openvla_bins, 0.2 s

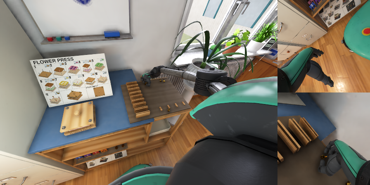R 59 -70 854, -2 70 71, -58 -59 56, 14, tips 18 26 106, 18 67 107, 6 43 74, -10 41 66, -21 39 60. L -358 819 459, -1 92 39, 53 33 -78, 96, tips 15 12 123, 21 -106 124, 4 -106 125, -13 -107 122, -28 -104 102. Base. Head -33 43. Camera 1368, 3 -70 -72

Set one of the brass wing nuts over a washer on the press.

128 131 131 128 128 128 39 128 128 128 128 128 128 128 128 128 128 128 128 128 128 128 128 128 128 128 128 128 255 128 128 128 128 128 128 128 128 128 128 128 128 128 128 128 128 128 128 128 128
